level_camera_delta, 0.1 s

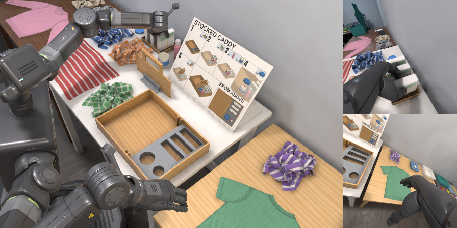R -29 728 323, 0 100 0, 94 0 33, 96, tips 15 -12 123, 21 106 124, 4 106 125, -13 107 122, -28 104 102. L -26 857 1267, 37 88 30, 63 0 -77, 23, tips 15 -28 124, 23 -66 125, 6 -66 125, -9 -41 57, -21 -40 53. Base. Camera 1805, 1 76 65, 100 -1 0

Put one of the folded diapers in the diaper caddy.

R500500500 L500481499500500500485t501489497i499506498m500505498r500500499l500499499 B500500500
